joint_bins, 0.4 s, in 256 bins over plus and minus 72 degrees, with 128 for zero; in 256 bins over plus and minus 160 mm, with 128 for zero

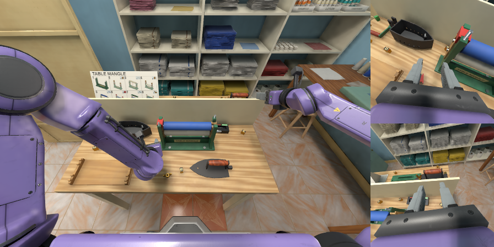R joints 135 79 47 115 51 48 30, 604 -349 324, 82 9 -57, 11 -99 0, 38. L joints 133 7 29 136 22 79 133, 460 163 157, 76 22 -61, 27 -96 -1, 47. Torso joints 834. Base. Head 0 50. Camera 127 0 705, 64 0 -77, 0 -100 0

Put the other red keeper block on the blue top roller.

128 128 128 128 128 128 128 103 107 116 122 119 122 144 141 128 128 128 128 128 128 128
